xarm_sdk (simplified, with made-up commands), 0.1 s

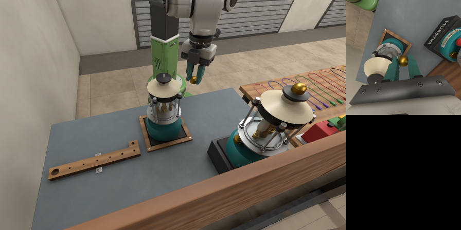R 513 -592 305, 0 0 -100, 99 12 0, 27. Base. Camera 726 -1026 637, -37 55 -75, 80 60 4
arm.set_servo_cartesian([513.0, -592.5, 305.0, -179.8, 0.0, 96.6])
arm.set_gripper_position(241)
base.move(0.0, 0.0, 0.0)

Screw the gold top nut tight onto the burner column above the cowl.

arm.set_servo_cartesian([472.4, -621.1, 346.1, -179.8, 0.0, 96.6])
arm.set_gripper_position(2)
